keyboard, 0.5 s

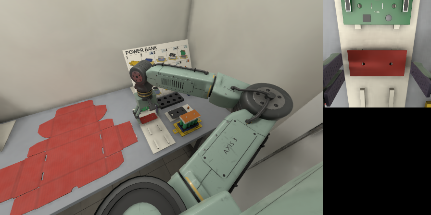R -69 456 385, 1 100 0, 89 -1 46, 97. Base. Head -22 46. Camera 489, 0 72 70, 100 0 0

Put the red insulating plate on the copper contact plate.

> f8
